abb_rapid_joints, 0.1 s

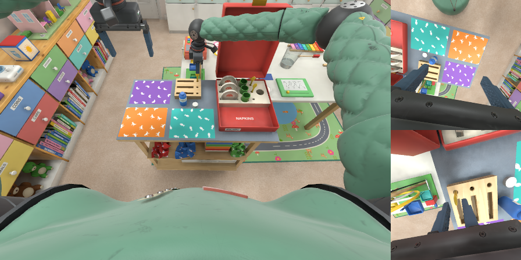R joints 87 23 -105 84 89 -74 -28, 851 -11 877, 0 0 -100, -100 1 0, 25. L joints 92 55 -78 130 -81 100 -105, 578 203 1162, 0 0 -100, 0 100 0, 110. Torso joints 713. Base. Head 0 60. Camera 131 3 1455, 49 0 -87, 0 -100 0
T_ROB_R: MoveAbsJ [87.4,22.7,-104.7,84.1,88.9,-74.0,-27.8], vmax, fine, tool0;
T_ROB_R: g_MoveTo 25.2;
T_ROB_L: MoveAbsJ [92.3,55.4,-77.8,129.9,-80.5,99.8,-104.5], vmax, fine, tool0;
T_ROB_L: g_MoveTo 110.0;
Set_torso [713.5];
Set_base [0.0,0.0,0.0];
Set_head [0.0,60.2];

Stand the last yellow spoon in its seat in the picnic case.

T_ROB_R: MoveAbsJ [86.3,22.5,-104.9,83.4,88.1,-73.3,-28.0], vmax, fine, tool0;
